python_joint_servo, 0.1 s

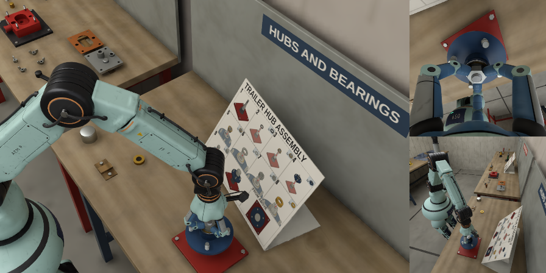R joints 39 35 95 4 45 106, 412 -335 120, 0 -1 -100, -84 -54 0, 22, tips 0 -21 132, 15 10 133, -16 8 132. Torso joints 309. Base. Camera 1 -876 1242, 40 54 -75, 80 -60 -1
arm.servo_j([0.673, 0.606, 1.665, 0.074, 0.793, 1.845])
arm.gripper.move(0.022)
arm.move_thumb(0.000, -0.021, 0.132)
arm.move_index(0.015, 0.010, 0.133)
arm.move_middle(-0.016, 0.008, 0.132)
torso.move(0.309)
base.move(0.000, 0.000, 0.000)

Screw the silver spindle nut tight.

arm.servo_j([0.672, 0.599, 1.675, 0.076, 0.792, 2.351])
arm.gripper.move(0.008)
arm.move_thumb(0.000, -0.006, 0.121)
arm.move_index(-0.007, -0.006, 0.111)
arm.move_middle(0.010, -0.002, 0.110)
